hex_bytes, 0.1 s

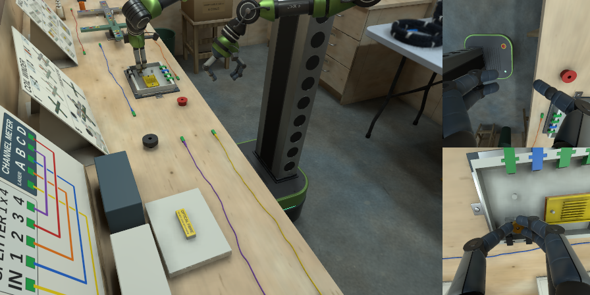R -298 612 1230, 1 100 0, 39 0 -92, 7, tips 0 -13 144, 12 8 145, -12 15 147. L 30 564 1058, 0 100 0, -95 0 -30, 52, tips 0 35 132, 12 -34 133, -12 -34 133. Base. Camera 657, 2 64 77, 100 -4 0

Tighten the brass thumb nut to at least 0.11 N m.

800800800800800800FFF80080080080080080080080080080080080080080080096F800800800800800800800800800800800800
